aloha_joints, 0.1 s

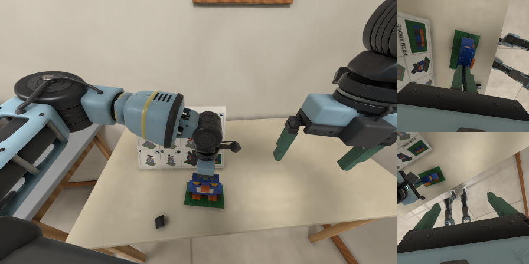R joints 123 39 -63 116 -70 115 -97, 395 -170 360, 0 0 -100, 0 -100 0, 110. L joints 127 19 -106 105 96 -75 0, 444 40 153, 2 -1 -100, -100 -10 -1, 5. Torso joints 412. Base. Camera 192 17 568, 75 14 -65, 19 -98 0
[2.212, 0.334, -1.857, 1.839, 1.672, -1.301, -0.004, 0.05, 2.142, 0.678, -1.107, 2.025, -1.228, 2.002, -1.699, 1.00, 0.412, 0.000, 0.000, 0.000]

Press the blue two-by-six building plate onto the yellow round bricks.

[2.189, 0.322, -1.895, 1.825, 1.653, -1.262, -0.006, 0.07, 2.138, 0.679, -1.109, 2.019, -1.234, 2.002, -1.707, 1.00, 0.413, 0.000, 0.000, 0.000]
